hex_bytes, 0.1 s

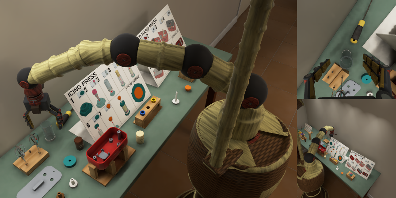R -447 1009 841, 0 100 0, 100 0 9, 111. Base. Camera 1960, 0 71 71, 100 -1 0

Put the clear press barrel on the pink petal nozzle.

7FC7FE7FD80A801800737800800800
